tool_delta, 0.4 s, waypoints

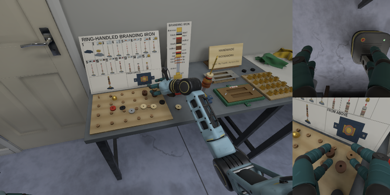R 43 451 535, -57 53 63, 74 0 67, 39, tips 19 -27 131, 19 27 131, -19 27 131, -19 -27 131. L -402 514 37, 0 100 0, 98 0 21, 112, tips 19 66 131, 19 -66 131, -19 -66 131, -19 66 131. Base. Head -12 45. Camera 1302, 0 71 71, 100 0 0

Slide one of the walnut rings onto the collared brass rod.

R473498514500500500499t500500500i500500500m500499500r500501500 L500500500500500500500 B500500500
